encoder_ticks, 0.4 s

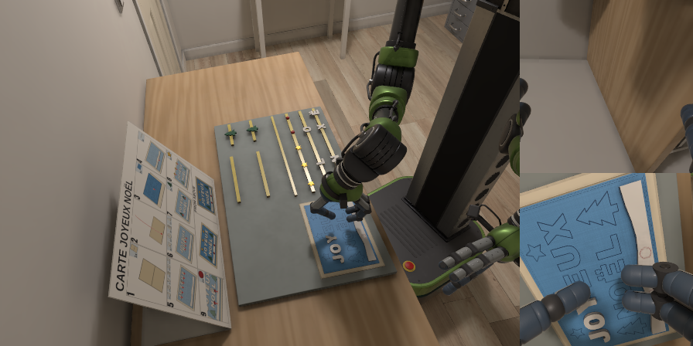R joints -42 28 83 -34 -96 -117, 534 116 48, -6 5 -100, -87 49 7, 23, tips 0 -21 130, 12 19 130, -12 19 131. L joints 35 -10 134 18 -99 -31, 492 371 144, 94 -5 -34, -34 2 -94, 126, tips 0 75 145, 12 -74 147, -12 -74 147. Torso joints 611. Base. Camera 869 469 776, -25 -61 -76, -88 47 -9
1573,2364,2997,1664,952,722,23,0,-21,130,12,19,130,-12,19,131,2448,1930,3577,2256,920,1693,126,0,75,145,12,-74,147,-12,-74,147,611,0,0,2048

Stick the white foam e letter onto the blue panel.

1573,2162,3283,1649,976,575,23,0,-21,129,12,20,130,-12,19,131,2448,1931,3575,2256,921,1693,126,0,75,145,12,-74,147,-12,-74,147,611,0,0,2048
